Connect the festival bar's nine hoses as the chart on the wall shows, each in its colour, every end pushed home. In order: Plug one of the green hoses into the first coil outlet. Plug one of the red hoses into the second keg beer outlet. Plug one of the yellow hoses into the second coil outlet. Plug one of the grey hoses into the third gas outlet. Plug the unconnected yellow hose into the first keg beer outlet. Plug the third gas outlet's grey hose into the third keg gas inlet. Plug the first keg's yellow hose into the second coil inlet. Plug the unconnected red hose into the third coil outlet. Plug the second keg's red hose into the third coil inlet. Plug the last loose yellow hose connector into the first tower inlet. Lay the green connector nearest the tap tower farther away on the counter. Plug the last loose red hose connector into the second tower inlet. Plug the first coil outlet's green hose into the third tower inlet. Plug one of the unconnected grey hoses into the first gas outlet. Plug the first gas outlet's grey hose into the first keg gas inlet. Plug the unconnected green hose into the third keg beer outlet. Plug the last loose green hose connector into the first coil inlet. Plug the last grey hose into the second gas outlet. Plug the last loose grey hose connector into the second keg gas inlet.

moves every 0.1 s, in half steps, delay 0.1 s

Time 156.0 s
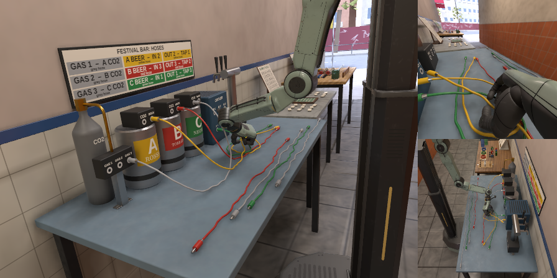C518 R530620593483584552595500532006t522539629i524575630m508552589r486548579e578540509

Ri500495500
Rt500502500i500495500
Ri500495500
Rt500503500i501495500
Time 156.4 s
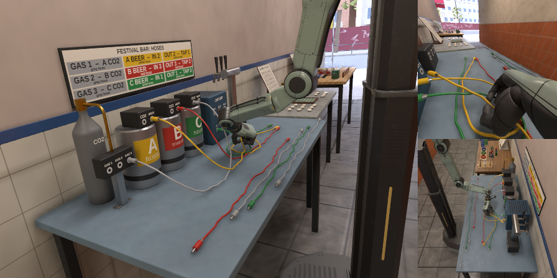C518 R530620593483584552595500532000t522542629i524570631m508552589r486548579e579540509

Rt501504500i501494499
Ri501494499
Rt501505500i501493499
Rt501506497i501493496m500500499r500500499
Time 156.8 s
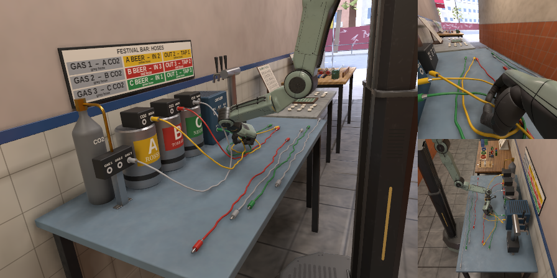C518 R530620593483584552595500532000t522544629i525566632m508552589r486548579e579540509

Rt502515492i503485490m500500497r500500497
Rt504523486i505477483m500500496r500500496
Rm500500496
Rm500500496r500500497
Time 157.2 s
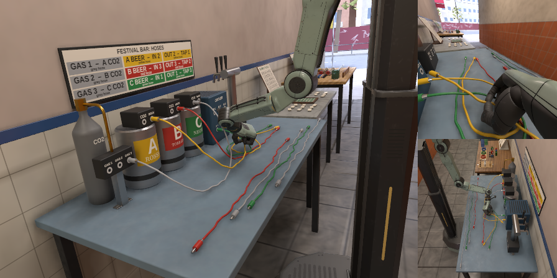C518 R530620593482584552595500532000t522549627i525562630m508552586r486549576e579540509

R500502500t504520488m500500496r500500497
Rm500500496r500500497
Rm500500496r500501497
Rm500500496r500501497
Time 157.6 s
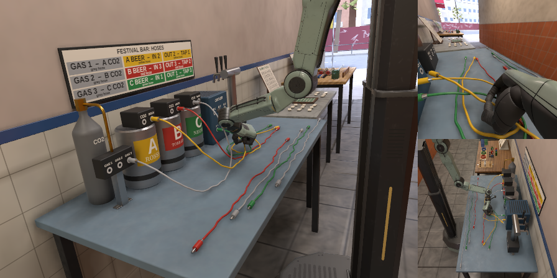C518 R530620593483584552595500532000t522549627i525562630m508553581r486549573e578540509

Rm500500497r500501497
Rm500501497r500501497
hold
Rr500501498
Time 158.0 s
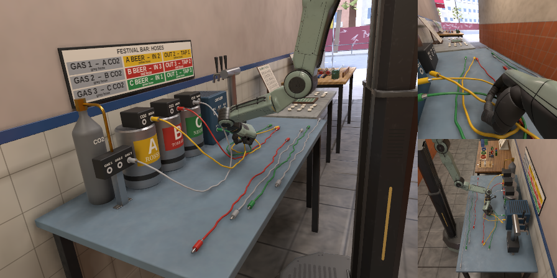C518 R530620593483584552595500532000t522549627i525562630m508553577r486550569e578540509

Rr500502499
hold
hold
R502488499
